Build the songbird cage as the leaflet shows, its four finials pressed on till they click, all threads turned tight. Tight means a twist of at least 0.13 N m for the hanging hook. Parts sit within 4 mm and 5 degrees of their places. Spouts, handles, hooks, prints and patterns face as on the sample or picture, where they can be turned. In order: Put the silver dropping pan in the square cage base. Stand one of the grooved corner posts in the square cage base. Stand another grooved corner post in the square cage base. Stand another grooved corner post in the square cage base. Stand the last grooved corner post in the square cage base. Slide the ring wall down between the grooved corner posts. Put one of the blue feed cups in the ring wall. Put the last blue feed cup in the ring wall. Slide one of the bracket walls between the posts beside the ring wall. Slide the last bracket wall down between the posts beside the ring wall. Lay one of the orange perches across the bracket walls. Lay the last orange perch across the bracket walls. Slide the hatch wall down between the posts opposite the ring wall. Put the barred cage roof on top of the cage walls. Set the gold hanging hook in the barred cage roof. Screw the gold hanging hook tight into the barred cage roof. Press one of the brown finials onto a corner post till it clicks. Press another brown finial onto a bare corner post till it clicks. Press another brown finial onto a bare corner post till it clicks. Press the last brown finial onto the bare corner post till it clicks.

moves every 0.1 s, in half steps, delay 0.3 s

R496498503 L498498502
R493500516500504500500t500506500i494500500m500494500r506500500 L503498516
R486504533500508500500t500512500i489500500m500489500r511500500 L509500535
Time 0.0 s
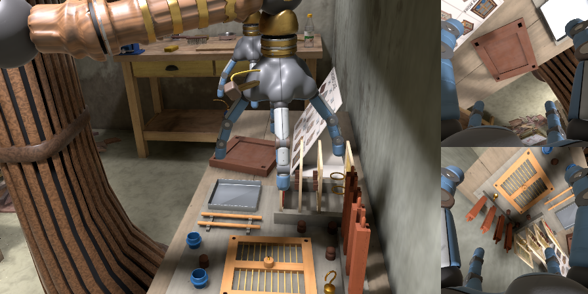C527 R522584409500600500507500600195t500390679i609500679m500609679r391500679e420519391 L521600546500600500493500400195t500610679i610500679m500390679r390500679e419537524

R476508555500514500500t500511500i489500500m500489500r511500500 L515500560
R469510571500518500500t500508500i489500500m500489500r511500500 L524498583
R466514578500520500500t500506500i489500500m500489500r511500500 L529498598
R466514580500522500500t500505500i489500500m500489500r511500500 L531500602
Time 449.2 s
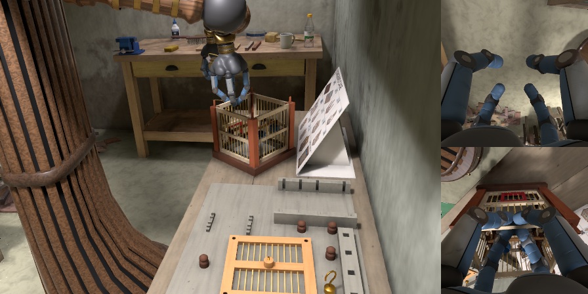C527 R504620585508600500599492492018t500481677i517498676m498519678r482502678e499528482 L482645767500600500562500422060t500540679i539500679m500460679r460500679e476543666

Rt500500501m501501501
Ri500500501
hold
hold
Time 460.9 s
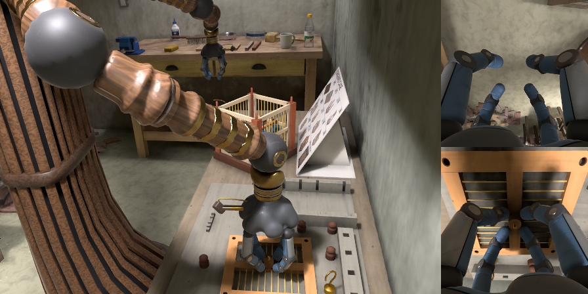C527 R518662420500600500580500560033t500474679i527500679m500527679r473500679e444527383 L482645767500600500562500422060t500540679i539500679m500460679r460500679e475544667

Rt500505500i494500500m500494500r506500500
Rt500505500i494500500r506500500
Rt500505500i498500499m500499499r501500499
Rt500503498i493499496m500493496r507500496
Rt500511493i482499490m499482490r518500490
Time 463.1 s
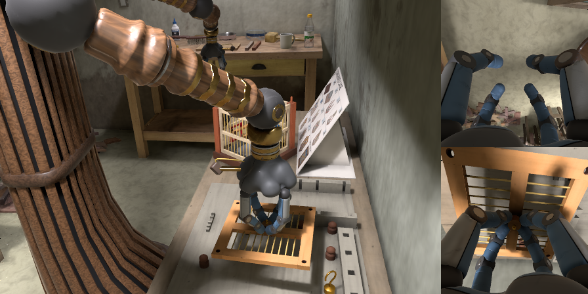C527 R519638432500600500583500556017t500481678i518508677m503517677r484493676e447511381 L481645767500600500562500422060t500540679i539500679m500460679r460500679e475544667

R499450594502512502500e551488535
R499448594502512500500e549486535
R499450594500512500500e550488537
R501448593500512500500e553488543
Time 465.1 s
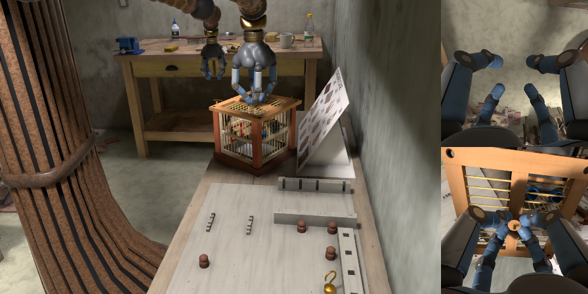C527 R522602546499600499600501508017t500481678i518508677m504517677r484493676e498506447 L482645767500600500562500422060t500540679i539500679m500460679r460500679e476543667

R499506561e508512566
R498516533502504500500i474489484r523510486e503520540
R500508510e501510518
hold
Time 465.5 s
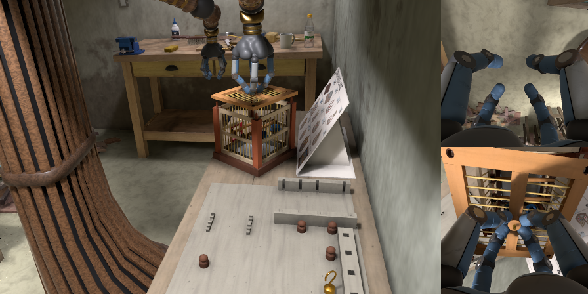C527 R522602563500600499600500500017t500481678i518508677m504517677r484493676e502509465 L482645767500600500562500422060t500540679i539500679m500460679r460500679e476543667

hold
R497498496
hold
hold
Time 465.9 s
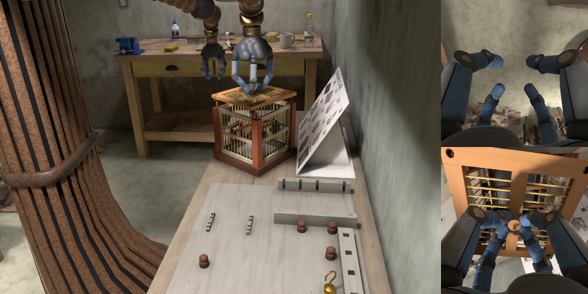C527 R522604566500600500600500499017t500481678i518508678m504517677r484493676e502509466 L482645767500600500562500422060t500540679i539500679m500460679r460500679e476543666

R500502498502488500500
R499506496506478501500
R497504496504484501500
R497500496
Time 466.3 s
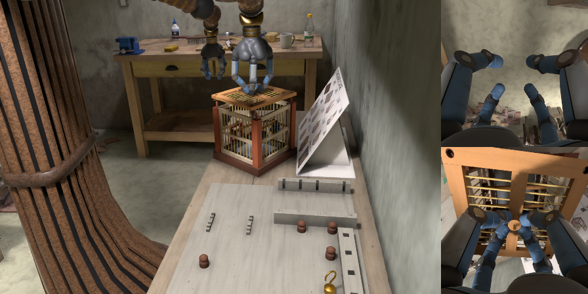C527 R522605566500600500600500500017t500481678i518508678m504517677r484493676e502510466 L482645767500600500562500422060t500540679i539500679m500460679r460500679e476543667

hold
hold
hold
hold
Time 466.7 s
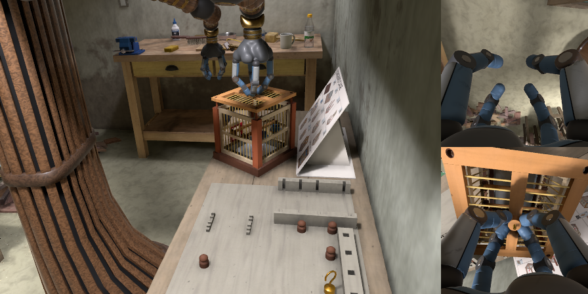C527 R522606566499600502600501509017t500481678i518508678m504517677r484493676e501511465 L482645767500600500562500422060t500540679i539500679m500460679r460500679e476543667

R498500498i474488483r522511486
R498504498
R498506498
R498506498
R496508499
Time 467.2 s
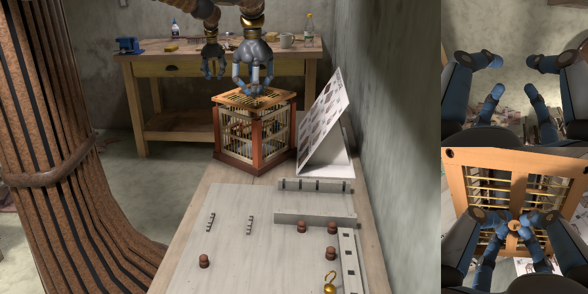C527 R522607566499600502600501509017t500481678i518508678m504517677r484493676e501512465 L482645767500600500562500422060t500540679i539500679m500460679r460500679e476544667

R495510497
R497510496
R498508498
R498506498
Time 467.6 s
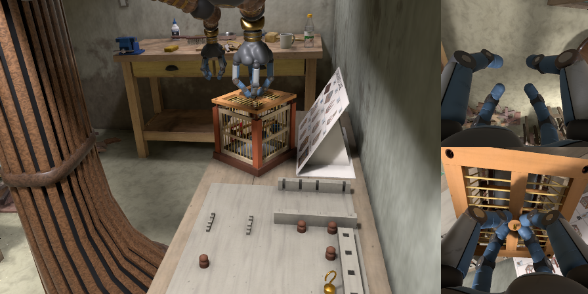C527 R522609566499600502600501509017t500481678i518508678m504517677r484493676e501513465 L482645767500600500562500422060t500540679i539500679m500460679r460500679e476543667

R498506498
R498508498
R498508498e499506506
R498506498e499504506
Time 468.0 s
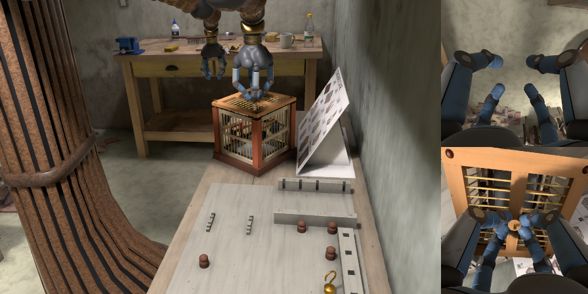C527 R522611566499600502600501509017t500481678i518508678m504517677r484493676e501515465 L482645767500600500562500422060t500540679i539500679m500460679r460500679e476544667

R497504496e501500508
hold
R498504498500500500500
R498498498
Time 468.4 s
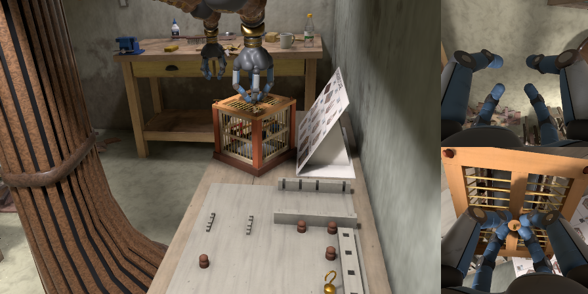C527 R522612566499600503600501509017t500481678i518508678m504517677r484493676e501515465 L482645767500600500562500422060t500540679i539500679m500460679r460500679e476543667

hold
hold
Rt500519489i474487483r521512487
hold
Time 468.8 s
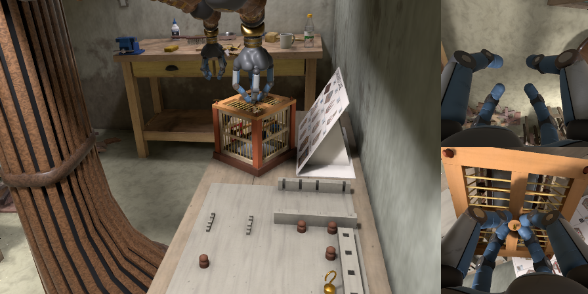C527 R522612566499600503600501509017t500481678i518508678m504517677r484493676e501515465 L482645767500600500562500422060t500540679i539500679m500460679r460500679e476544667

hold
Rt500510494i484495491m499486492r512504493
Rt500501499i498499499m500499499r501501499
R497500496t500499500i501500500m500501500r499500500
Rt500498500i502500500m500501500r499501500
Rt500498500i502500500m500502500r498501500
Rt500497500i503500500m500503500r497501500
Rt500492500i510497500m498510501r489503501
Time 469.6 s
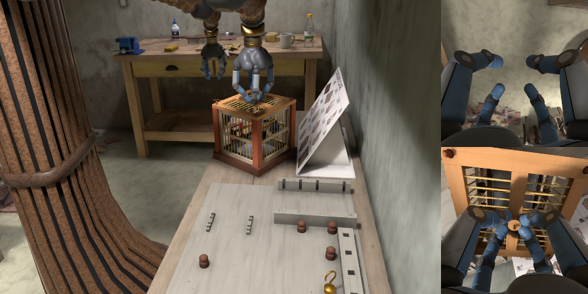C527 R522612566499600503600501509021t500478678i520508678m504519677r482493676e501514465 L482645767500600500562500422060t500540679i539500679m500460679r460500679e476544667

Rt500487500i515495500m497516501r480505502
Rt500489501i513494501m497513502r482506503
Rt500493501m498508501r490504502
Ri504497501r498502501
Rm499502500
